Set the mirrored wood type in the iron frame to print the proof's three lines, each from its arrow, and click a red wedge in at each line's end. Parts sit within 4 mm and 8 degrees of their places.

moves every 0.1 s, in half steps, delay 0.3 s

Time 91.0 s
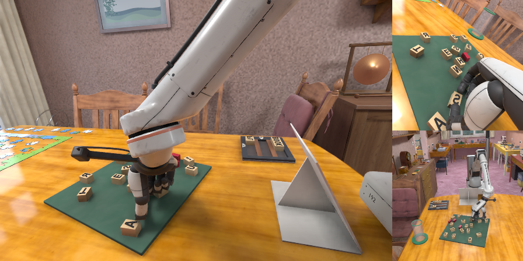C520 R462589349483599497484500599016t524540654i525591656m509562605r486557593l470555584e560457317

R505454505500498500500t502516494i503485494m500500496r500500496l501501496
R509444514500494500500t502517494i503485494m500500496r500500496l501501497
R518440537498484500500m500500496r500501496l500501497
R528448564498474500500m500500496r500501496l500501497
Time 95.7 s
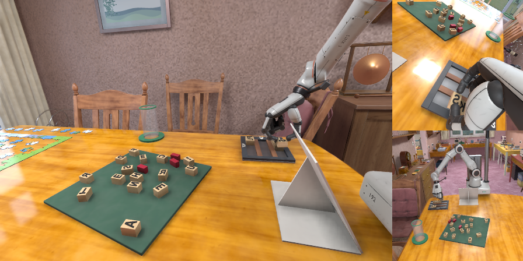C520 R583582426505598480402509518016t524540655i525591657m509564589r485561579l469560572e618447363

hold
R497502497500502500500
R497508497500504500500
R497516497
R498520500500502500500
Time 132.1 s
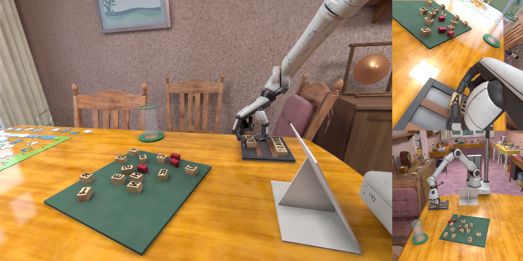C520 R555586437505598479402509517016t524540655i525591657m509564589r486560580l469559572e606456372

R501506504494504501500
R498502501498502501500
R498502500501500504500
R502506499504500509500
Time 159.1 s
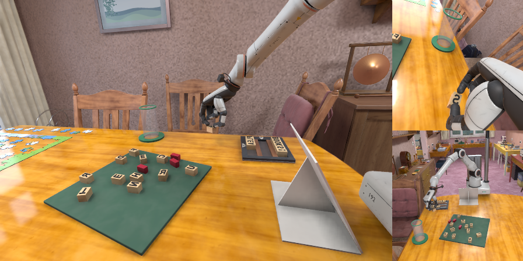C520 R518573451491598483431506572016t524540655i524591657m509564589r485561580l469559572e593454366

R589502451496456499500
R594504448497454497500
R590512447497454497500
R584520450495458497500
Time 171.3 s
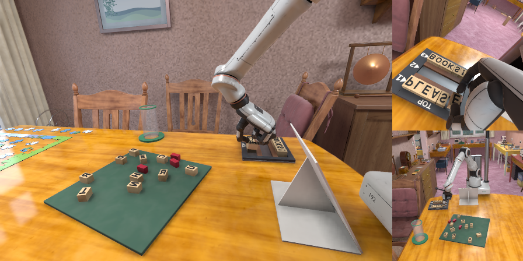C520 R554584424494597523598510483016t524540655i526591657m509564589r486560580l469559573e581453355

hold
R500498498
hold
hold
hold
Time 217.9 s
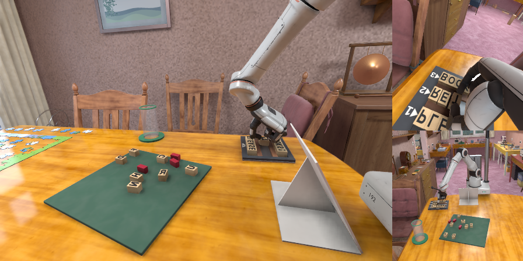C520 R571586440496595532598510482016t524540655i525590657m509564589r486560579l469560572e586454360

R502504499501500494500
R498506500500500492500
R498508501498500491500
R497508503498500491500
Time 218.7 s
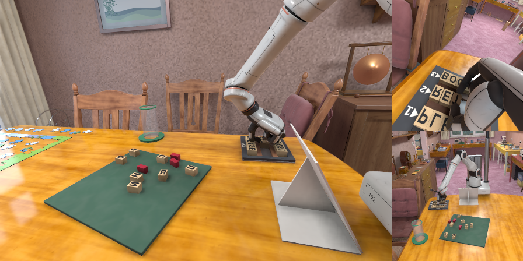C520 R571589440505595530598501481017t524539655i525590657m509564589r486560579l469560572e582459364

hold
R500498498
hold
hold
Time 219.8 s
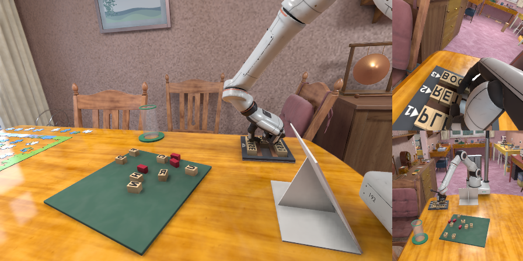C520 R571589441505595530598501481017t524539655i525590657m509564589r486561580l469560572e582459364

R500486498t499494501i499505500
R497474495t499496500i499505500m500499502r500499501l500499501
R482462488498502500500t500500499i500503500m500499507r500499502l501497504
R465456475498506500500t500503499m500497510r500497509l502496506
R435460460498508500500m500498511r500498506l501498505
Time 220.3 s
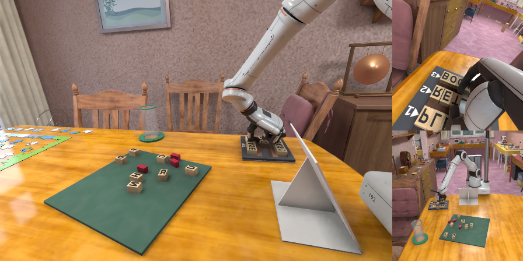C520 R571588441505595530598501481025t524534656i524595657m509564589r486561580l469560572e583458363

R410472444496512501500i500499500m499500508r500499504l500499503
R390484433494514501500m499500506r500500503l500500502
R383492430494514501500m500500503l501500502
R380496427493514503500m500500502r500500503l501500502
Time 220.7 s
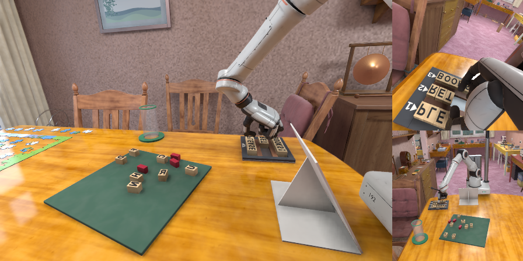C520 R561579434506596528597501476022t524536655i524597657m509561601r486558587l469556578e579457359

R381496427493514503500r500500503l501500502
R381498427493514504500r500500503l500500503
R380500425493516504500r500500503
R381500427493514504500r500499502l500500502
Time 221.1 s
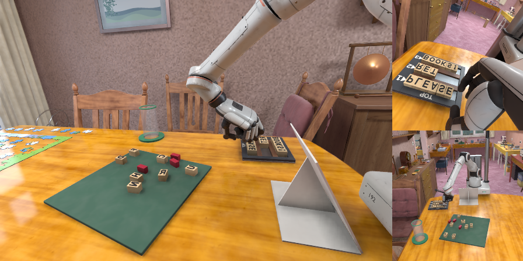C520 R536577419509597524594500466021t524536655i524596657m509562605r486558590l470556581e566465356

R383504428493514504500
R398516437493512504500
R417528450495510505500
R444538466497506505500
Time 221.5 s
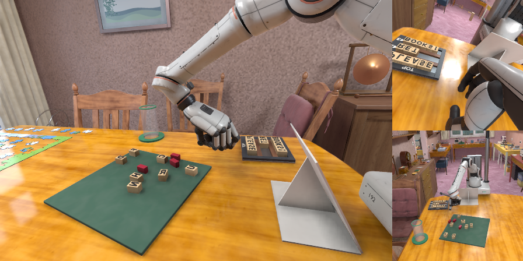C520 R510577403510598518589499455021t524536655i524596657m509562605r486557594l469556584e553480353

R470542481
R487536493499502504500
R496524499
R500510500
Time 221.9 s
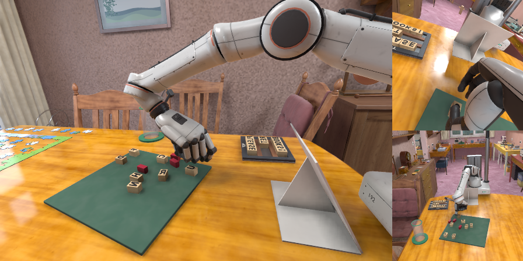C520 R495584392510598514586498449021t524536655i524596657m509562605r486557594l469556584e546494352

hold
hold
hold
hold
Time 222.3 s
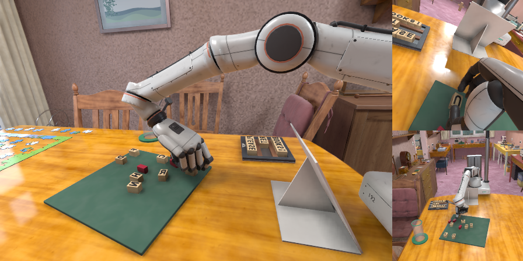C520 R493588392509599514586499449021t524536655i524596657m509562605r486557594l469556584e545496352

R504500501
hold
hold
hold
R502490499
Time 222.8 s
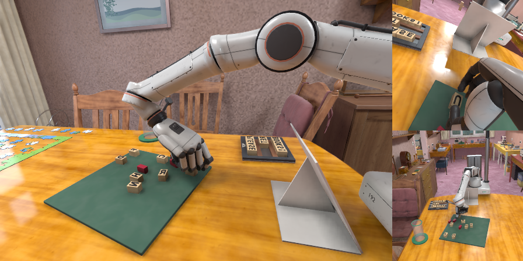C520 R493588392509599514586499449021t524536655i524596657m509562605r486557594l469556584e545496352

R500484498
R499488498
R499496498
R501504496500498500500
R500508498
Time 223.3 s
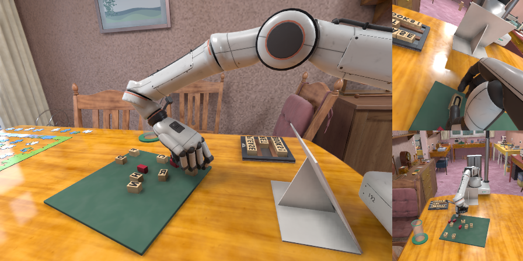C520 R493587392509599514586499449021t524536655i524596657m509562605r486557594l469556584e545495352

R500508498
R502506500
hold
R502500499
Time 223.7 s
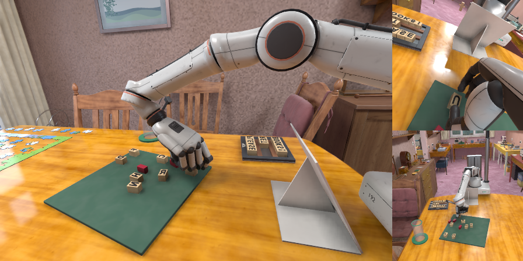C520 R493588392509599514586499450021t524536655i524596657m509562605r486557594l469556584e545496352

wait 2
Rt500503500i500497500
R502498500500502500500t500505500i500495500
Ri500495500
Rt500503500i500495500
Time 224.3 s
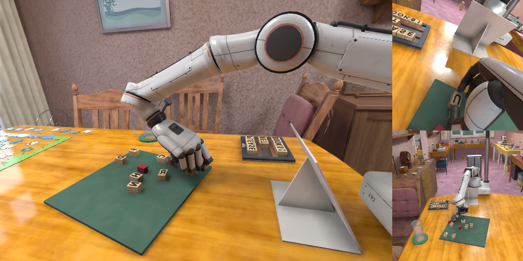C520 R493589392509599514586499450021t524537655i524596657m509562605r486557594l469556584e545496352

Rt500497500i500499500
R502498499t500501498i501496498m500500499r500500498l501500499
R502488499m500500497r500501497l501500498
R504474499t501504499i501495498m500500496r500501497l501500497
R506456501502498500500t501505499m500500496r500501497l500501497
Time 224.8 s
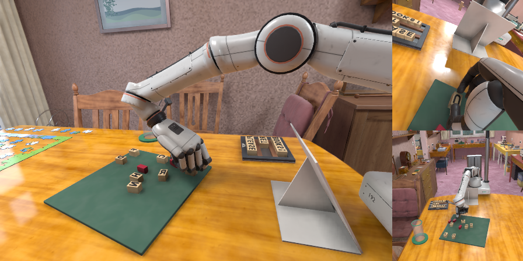C520 R493588392509599514586499449016t524539655i524592657m509562605r486557594l469556584e545497352

R513444505t501506499i501495499m500500497r499501497l500501497
R532446514500496500500t500507498i500494498m500500497r499501497
R557456528502494500500i501493498r500501497l500500498
R585468542501490502500t500508497i501492497m500500498
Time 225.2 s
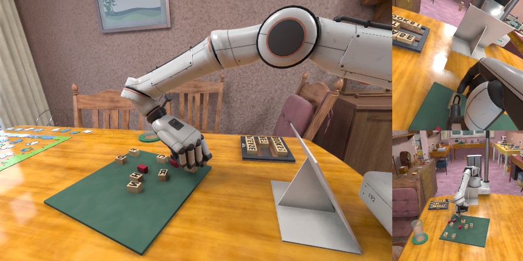C520 R493582392508599515586500450016t524539655i525591656m509562600r486558590l470556581e547490351

R605480551501486502500
R616492556504486501500t501509497i501490496m500501498r500500498l501501499
R618496556504486501500
R622498559504486501500t501511496m500501497r499501498l501501498
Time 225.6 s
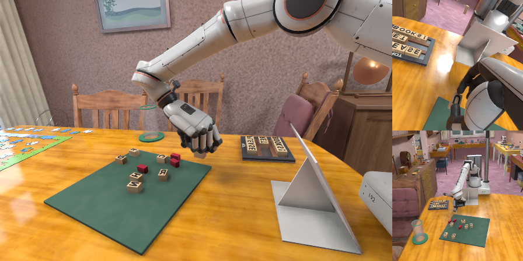C520 R507574399505599516589502455015t524540655i525591657m509562598r486559587l469557578e558472352

R620498559504486501500i502489495r499501498
R619498561504486501500t501512496i502488495m500500497r500501498l500500498
R619498561504486501500t501513495r500501498l500500498
R620502559504486501500i502487494m500500498r500501498
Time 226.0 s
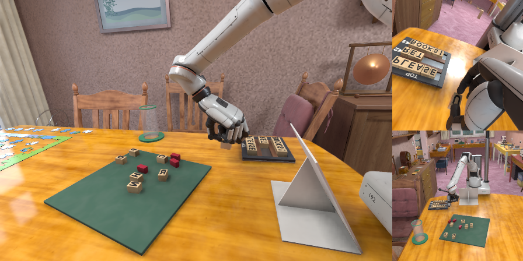C520 R532573413501598519594506466016t524540655i524590657m509563595r486559585l470558577e573458353

R614508555504486501500t501514495m500501498r500501498l500501498
R594518547502488500500m500501498r500501498
R572530535502492500500m500501498r499501498l500501498
R544542521502496499500
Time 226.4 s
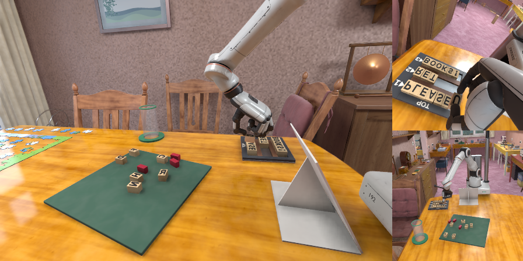C520 R557574426496598521597509477016t524539655i524590657m509563592r486560582l469558575e586450354

R522544509m500500499r500500499
R507536504
R502522500
R502510499
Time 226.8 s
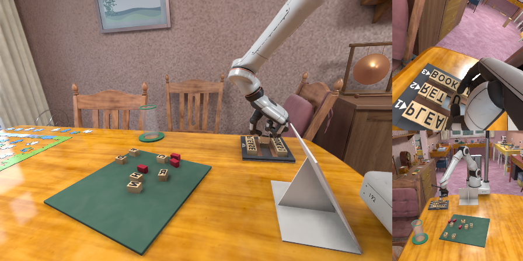C520 R570581433493597521598511483016t524540655i524590657m509564590r485561580l468559573e589451358

hold
hold
hold
R500502502504500499500
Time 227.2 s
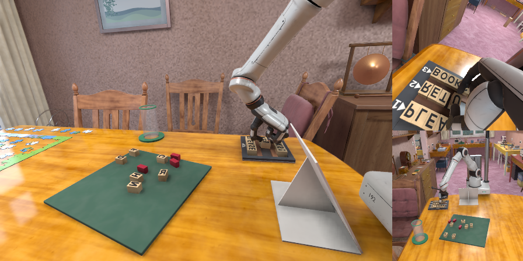C520 R570586433494597522598510482016t524540655i524590657m509564590r486561580l468559572e588452359

R499506504506500499500
R501508502506500499500
R504504501
R504502499500502498500
R502504500499502494500
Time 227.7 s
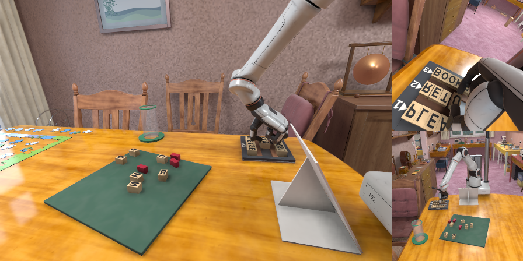C520 R570587434495597525598510483016t524540655i524590657m509564590r486561580l468559572e587453359

R498506500498500489500
R496508499499500487500
R498506501498500489500
R499504504
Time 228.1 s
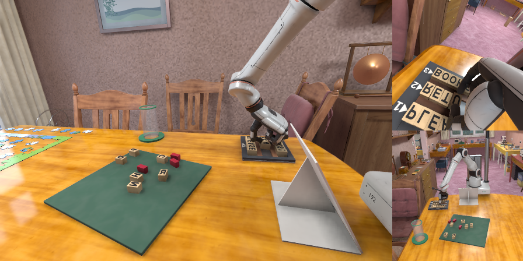C520 R571588434499597525598506482016t524539655i524590657m509564590r486561580l468559572e585455361

R501502504
hold
hold
R502502499
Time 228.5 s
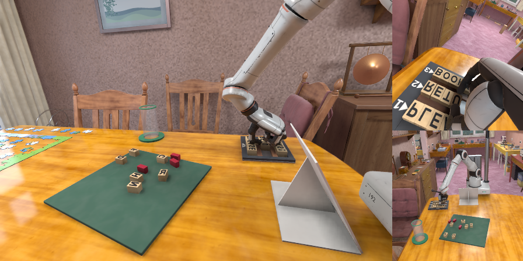C520 R570589435504597524598501482016t524539655i525590657m509564590r486561580l468559572e582458363

hold
hold
R500498498
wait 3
R502500499t501511496i502491496
Rt500504499i500497499
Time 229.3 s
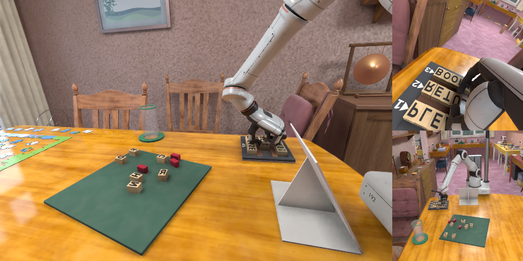C520 R570589435504597524598501482017t524539655i525590657m509564590r486561580l468559572e582458363

Rt500499500i500501500
Rt500498500
Rt500497500i500503500
R500496498t500497500i500503500
R500486498t499495501i499505500
R499476498500498500500t499497500i499505500m500499502r500499502l500499502
R485464492500492500500t500500499m500499508r500498506
R469456484500484500500t500502499i500501500m500497510r500498505l501497507
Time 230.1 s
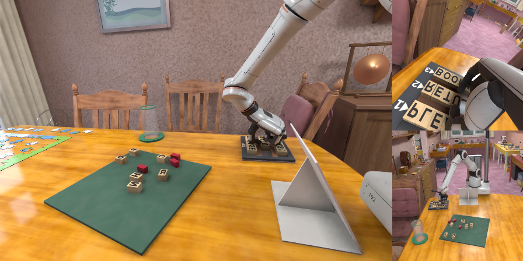C520 R570589435504597524598501482021t524536655i525593657m509564590r486561580l468559572e583457362

R441460470500472500500m500499510r500498509l501499504
R417472458498460500500m500500507l501498507
R399484448498452500500t500501500m500501505r500499506l501499506
R388492445498446500500m500500503l501498504
